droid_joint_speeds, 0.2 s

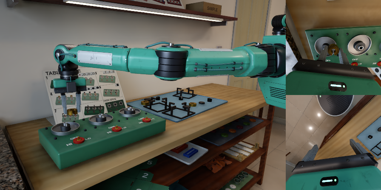R joints 116 53 -80 135 -57 100 -78, 341 -197 295, 0 0 -100, 28 96 0, 110. L joints 79 96 -76 46 88 -93 136, 275 947 133, -1 0 -100, 10 -100 0, 37. Torso joints 569. Base. Camera -522 961 381, 91 -35 -24, -36 -93 0

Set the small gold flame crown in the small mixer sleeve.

[0.00, 0.01, 0.00, 0.00, 0.00, 0.00, 0.00, 0.00, -0.07, -0.10, -0.03, -0.50, 0.01, 0.12, -0.18, 0.75, 0.000, 0.000, 0.000, 0.00]
